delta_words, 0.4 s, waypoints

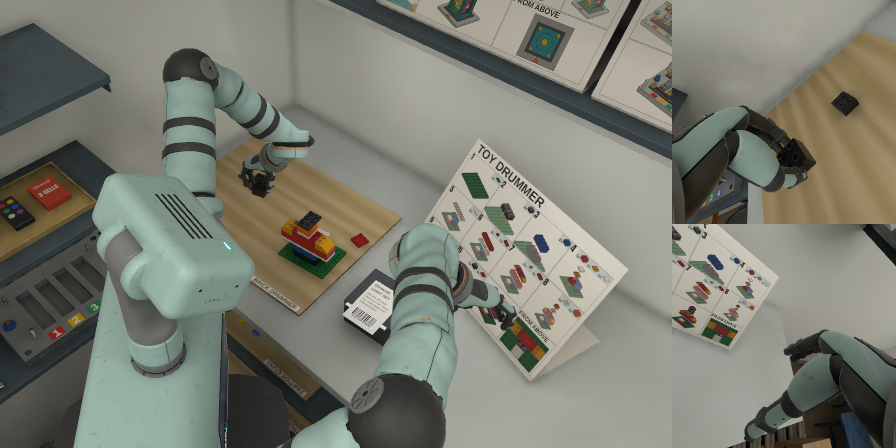R 215 815 564, 0 100 0, 100 0 9, 81, tips 13 -10 103, 18 89 104, 3 90 105. L -166 1026 1087, 1 100 1, 89 0 -46, 26, tips 13 -20 104, 17 -58 105, 3 -58 105. Base. Camera 1140, 1 73 69, 100 -1 0

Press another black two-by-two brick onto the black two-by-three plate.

R right 0 L right 73 up 42 near 84 tipnear 1 cw 5 close 15t502476492i500516495m500509497 B500500500
